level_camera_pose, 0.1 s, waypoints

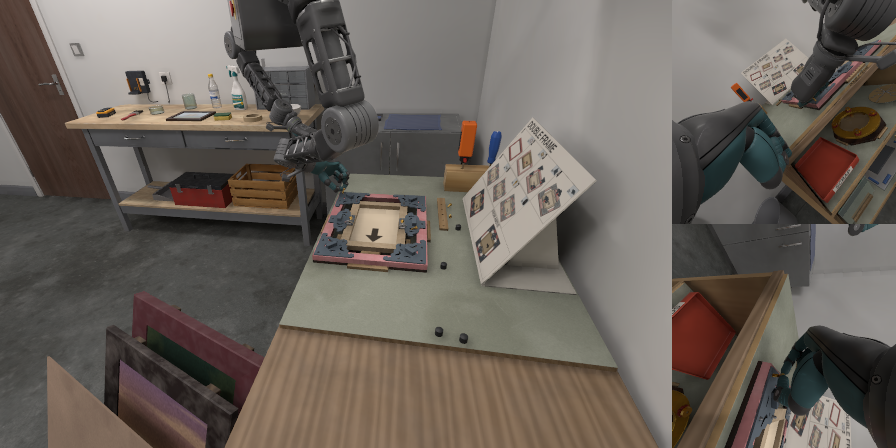R 10 501 1048, 66 62 -43, 52 3 85, 0, tips 18 34 107, 19 52 108, 6 44 68, -10 42 60. L -97 464 1241, 26 95 -17, -79 32 53, 0, tips 21 -44 80, 17 -48 125, 6 -44 75, -10 -40 66. Base. Camera 1392, -2 52 86, 100 5 0
R502625512566562457552503585000t500500500i500500500m500500500r500500500 L476616560526595483421532553000t500500500i500500500m500500500r500500500 B500500500

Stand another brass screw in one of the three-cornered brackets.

R502626512566562458552502585000t500502499i500497498 Lt500499500i500501500m500500501r501500501
